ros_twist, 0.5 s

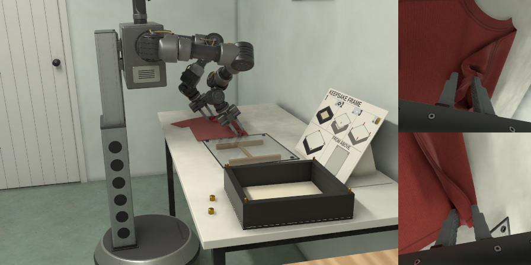R 475 -136 30, 55 -2 -83, 83 -3 56, 24. L 401 163 31, 55 -2 -83, 83 -3 55, 24. Base. Camera -115 -2042 639, 19 94 -29, 98 -21 -4

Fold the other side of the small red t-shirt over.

right_twist: {linear: {x: -0.034, y: 0.002, z: 0.051}, angular: {x: 0.01, y: 0.48, z: 0.00}}
right_gripper: {position: 0.027}
left_twist: {linear: {x: -0.034, y: 0.003, z: 0.052}, angular: {x: 0.02, y: 0.48, z: 0.00}}
left_gripper: {position: 0.026}
cmd_vel: {linear: {x: 0.000, y: 0.000}, angular: {z: 0.000}}
